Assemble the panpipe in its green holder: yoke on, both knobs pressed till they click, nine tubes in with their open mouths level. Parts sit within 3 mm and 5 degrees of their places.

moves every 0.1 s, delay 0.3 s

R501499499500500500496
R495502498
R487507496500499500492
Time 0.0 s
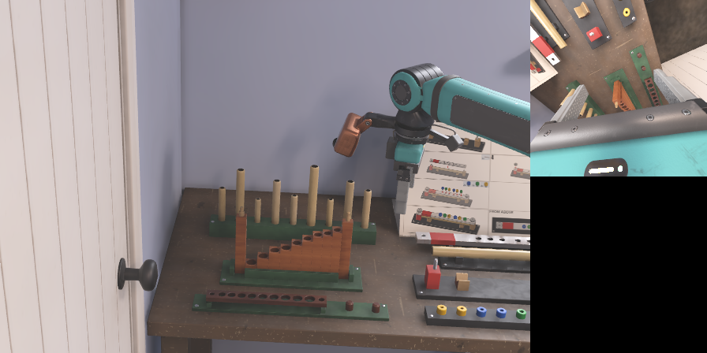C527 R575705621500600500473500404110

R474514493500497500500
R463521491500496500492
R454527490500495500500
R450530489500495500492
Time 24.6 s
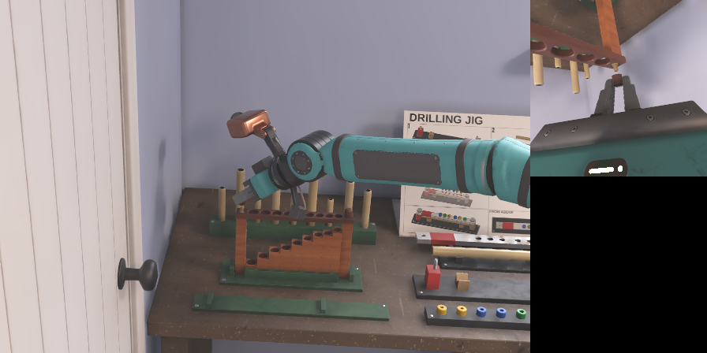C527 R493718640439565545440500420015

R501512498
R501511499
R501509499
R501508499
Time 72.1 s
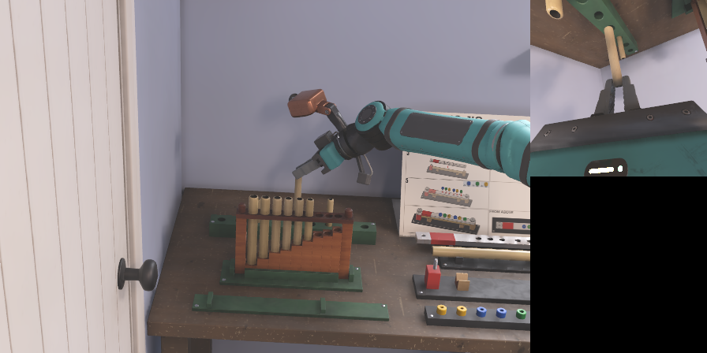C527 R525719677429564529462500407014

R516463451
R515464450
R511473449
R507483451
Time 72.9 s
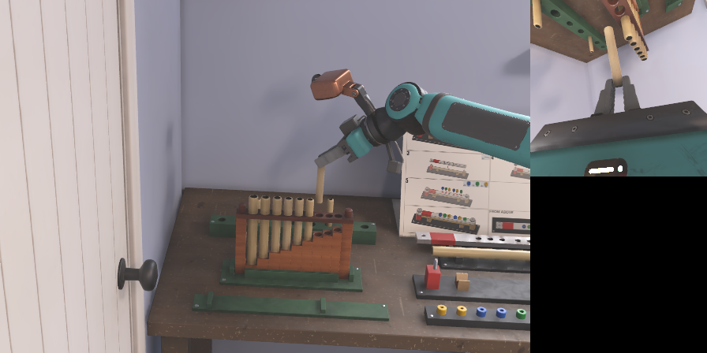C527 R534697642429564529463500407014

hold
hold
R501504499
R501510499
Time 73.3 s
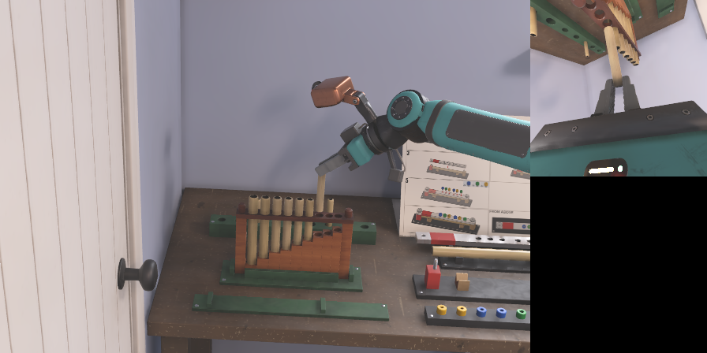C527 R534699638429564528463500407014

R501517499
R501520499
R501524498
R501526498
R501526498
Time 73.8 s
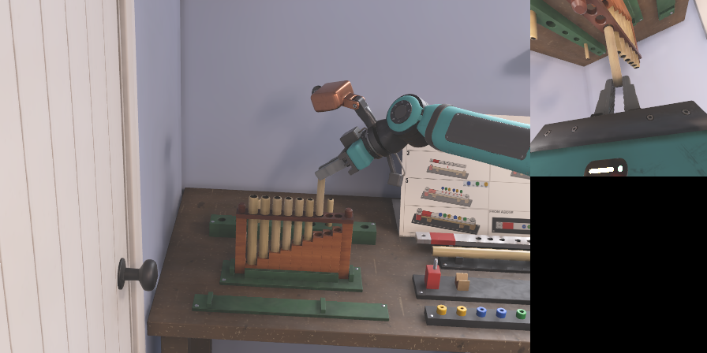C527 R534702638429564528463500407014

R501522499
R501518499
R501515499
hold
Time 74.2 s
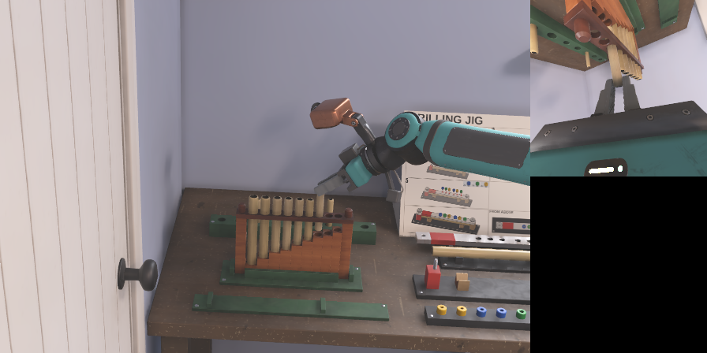C527 R534711638429564528463500407014

R500504499
hold
hold
R500499499500500500510
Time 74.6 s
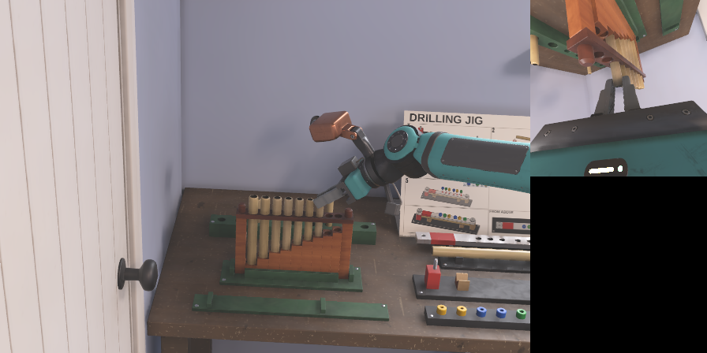C527 R534717638429564528463500407014

R500499499500500500509
hold
hold
R502492499
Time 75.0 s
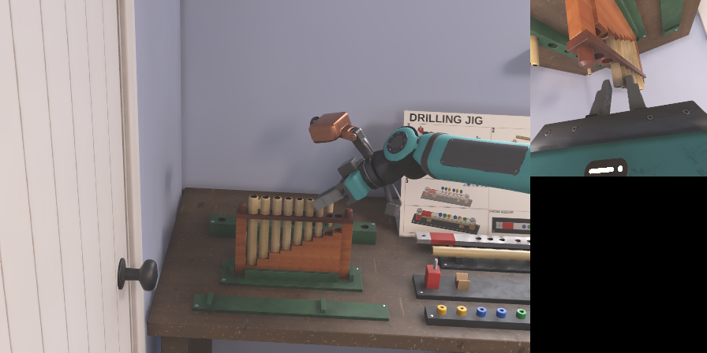C527 R534718638429564528463500407024

R502482501
R505476512500500500504
R511479531500500499500
R516490549
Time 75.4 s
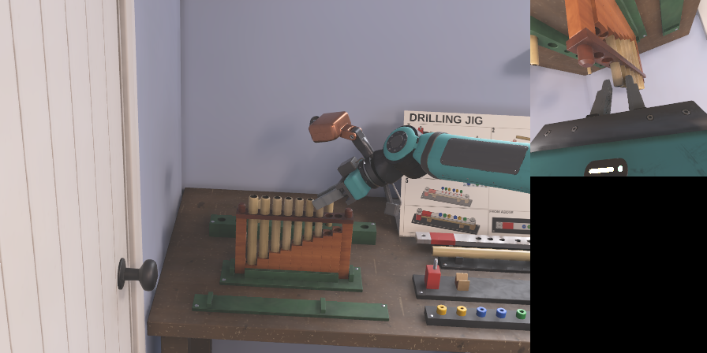C527 R534717638429564528463500407023

R520502559499500498503
R520514560
R519526556
R517535552
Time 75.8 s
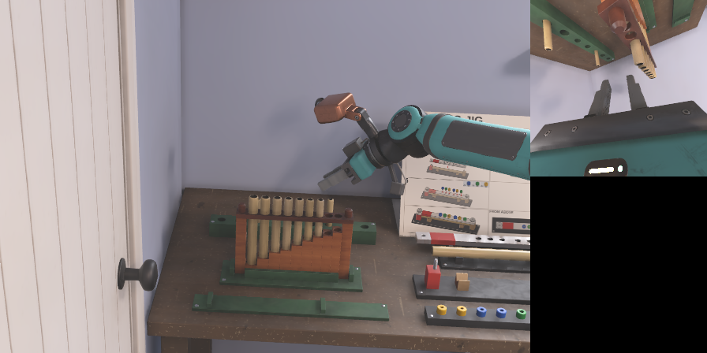C527 R538711650429565528463500407031

R516541548
R512543542
R505544533
R497539522
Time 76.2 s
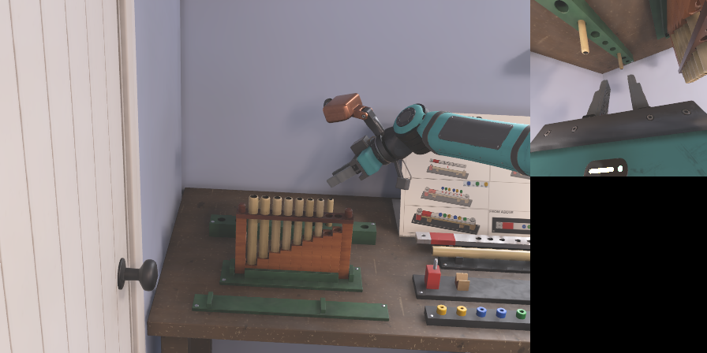C527 R544721670430566527463499407030

R492531512
R492519505
R495508501
hold
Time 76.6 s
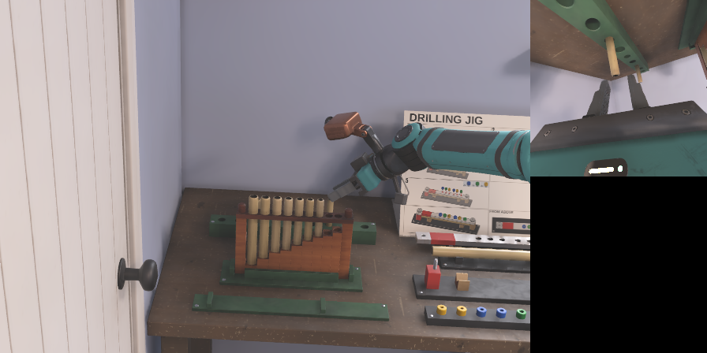C527 R545736682430566527463500407030

R501499499
hold
hold
hold
R501498499500500500470
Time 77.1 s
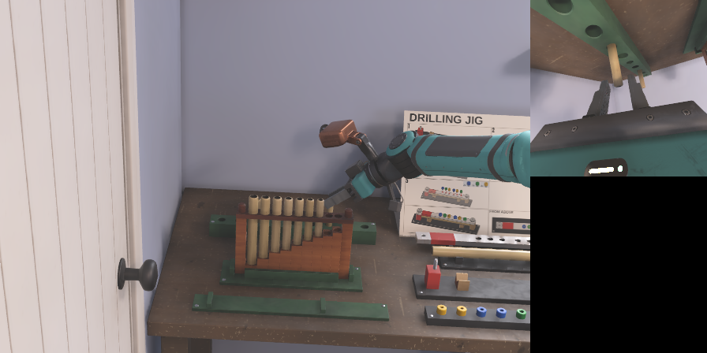C527 R543740683430566528463500407030

hold
hold
hold
hold
hold
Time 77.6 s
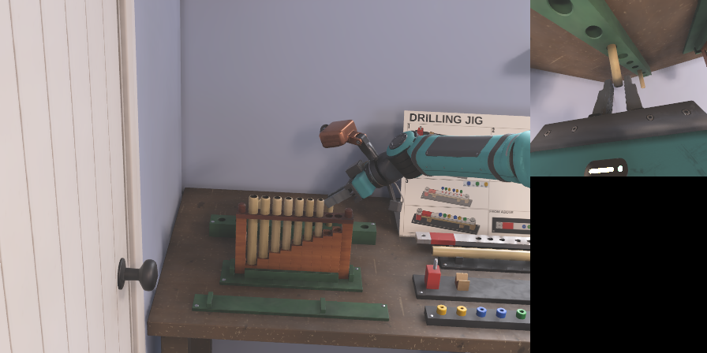C527 R543740683430566527463500407014

R500489499
R500478499
R500463498
R500456495
R499452484
R498454470
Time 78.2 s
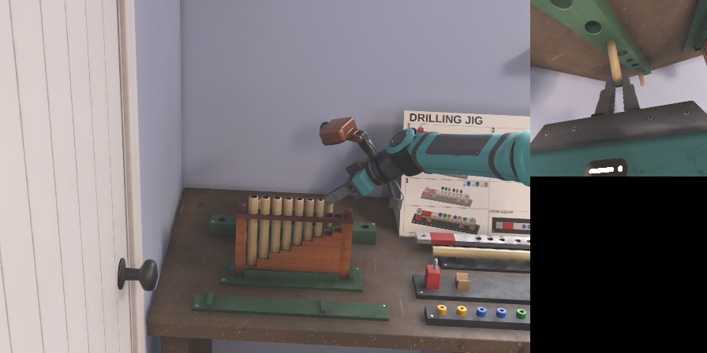C527 R543737683430566528463500407014

R496457458
R495460453
R495462451
R495462451500500500500
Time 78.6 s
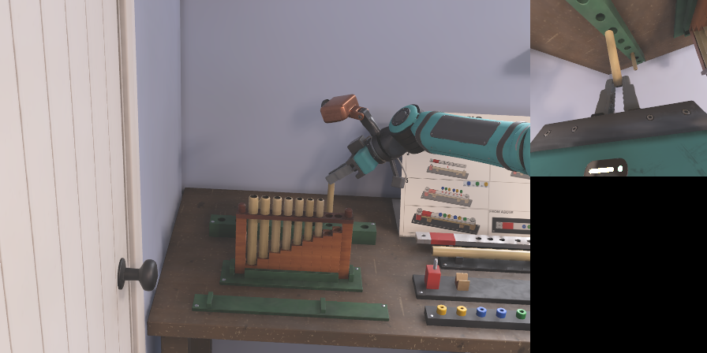C527 R543722678430566528463500407014

R495462450
R495464450
R496473450
R497483451
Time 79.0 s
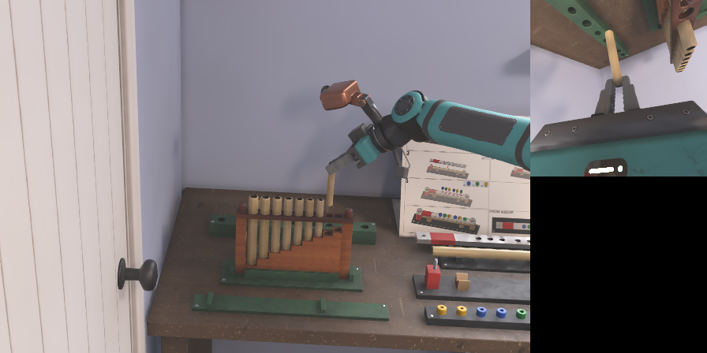C527 R541708662430566528463500407014

R499495462
R500502474
R501505488
hold
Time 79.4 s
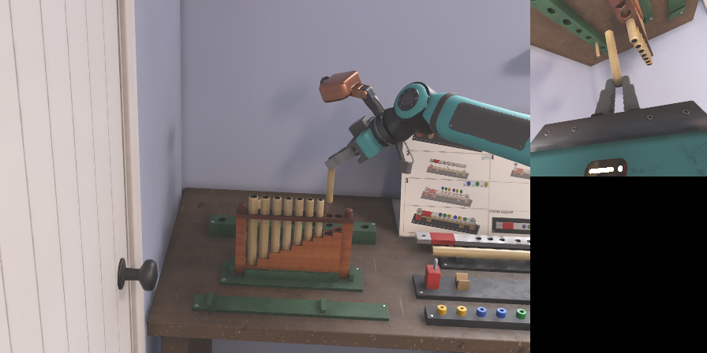C527 R539699644430566528463500407014

R501500498
hold
hold
hold
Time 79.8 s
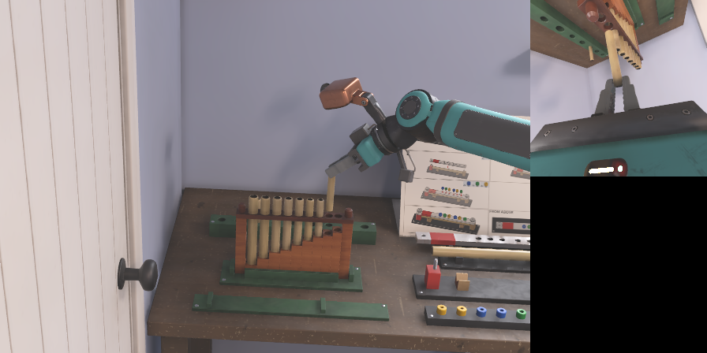C527 R539700638430566528463500407014

R501504499
R501510499
R501516499
R500519499
R501522499
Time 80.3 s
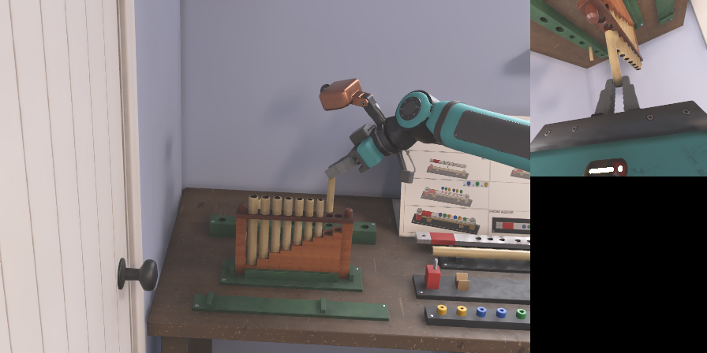C527 R539701638430566528463500407014

R501527498
R499532500
R500523499
R501515499
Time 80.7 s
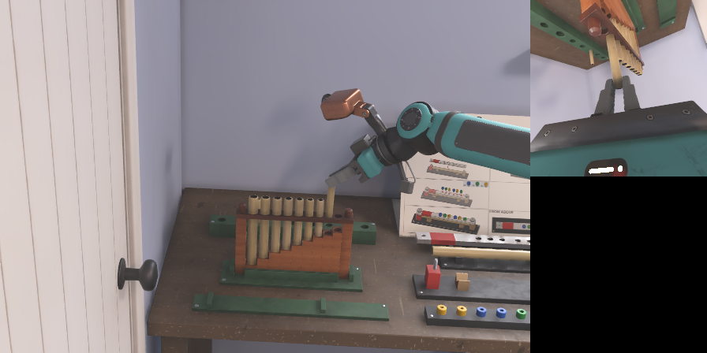C527 R539707637430565528463501407014

R501513498
R501508499
hold
hold
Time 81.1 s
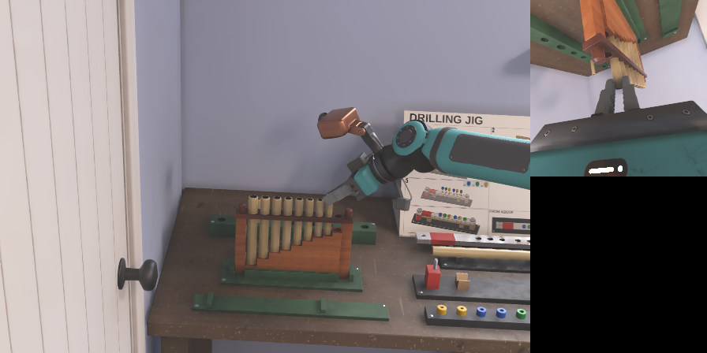C527 R539716638430566528463500407014

hold
R501500498
R501501498
R501501499
R500500499
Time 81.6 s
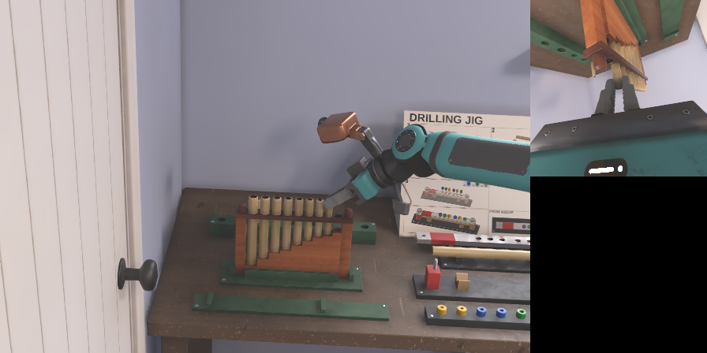C527 R539718638430566528463500407014

hold
hold
hold
R501499499500500501510
R501499499500500501509
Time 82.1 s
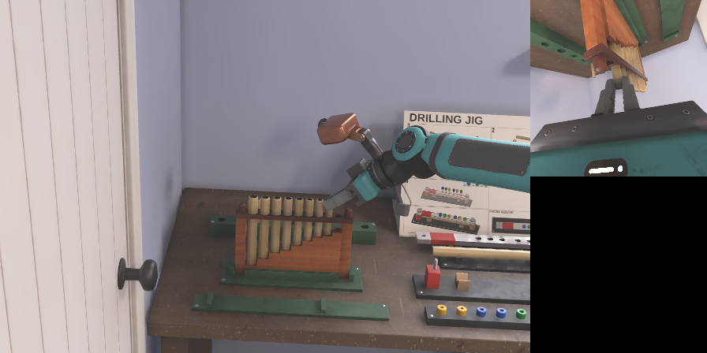C527 R539718638430566528463500407014

hold
hold
R501497499
R500487499
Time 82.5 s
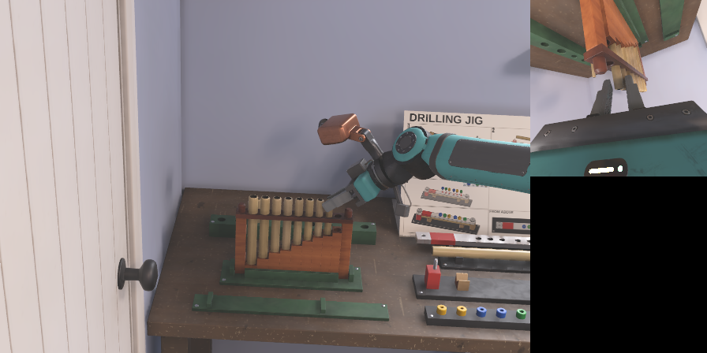C527 R539719638430566528463500407023

R498477502500500500503
R487474516501500501500
R476480532501500502505
R465492546501500502500
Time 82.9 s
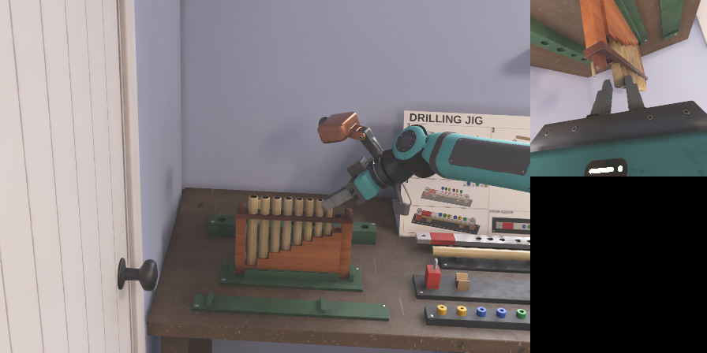C527 R539717638430566528463500407023

R461501552501500502500
R461510552501500502500
R463518550501500502500
R466528546501500502500
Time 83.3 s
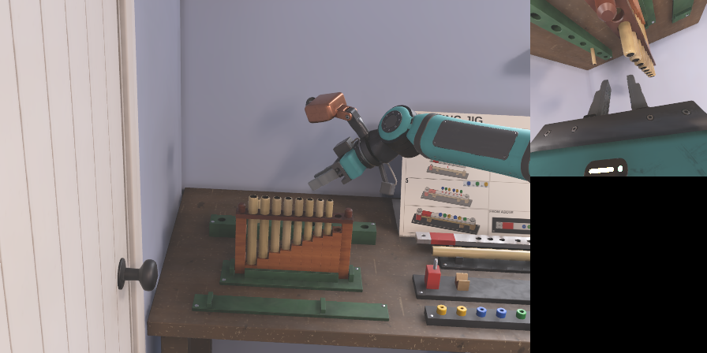C527 R530711649429564528463500407028

R468535543
R469540541
R470541538
R473540531
